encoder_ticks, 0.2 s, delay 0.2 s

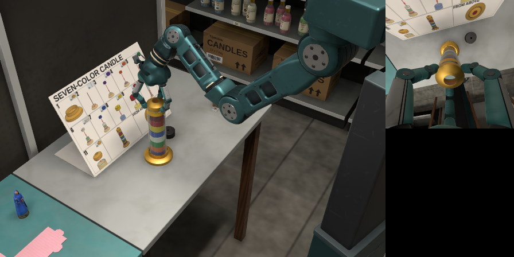R joints -10 34 93 31 -98 139, 556 138 229, 1 0 -100, -46 -89 0, 50, tips 0 -33 151, 29 17 151, -29 17 151. Torso joints 812. Base. Camera -420 803 1114, 59 -49 -64, -63 -77 1
1938,2429,3108,2401,930,3634,50,0,-33,151,29,17,151,-29,17,151,812,0,0,2048

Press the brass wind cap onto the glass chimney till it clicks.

1939,2427,3107,2401,933,3631,31,0,-30,150,24,14,150,-24,14,150,812,0,0,2048
